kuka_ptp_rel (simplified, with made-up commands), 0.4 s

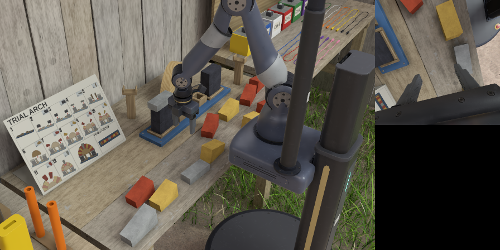R joints -29 33 112 -6 37 -54, 363 152 169, 1 -6 -100, -100 5 -1, 69. Torso joints 528. Base. Camera -467 1276 1197, 47 -65 -59, -81 -59 1

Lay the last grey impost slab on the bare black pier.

PTP_REL {A1 -13.24, A2 8.28, A3 2.91, A4 -6.25, A5 -5.95, A6 20.24}
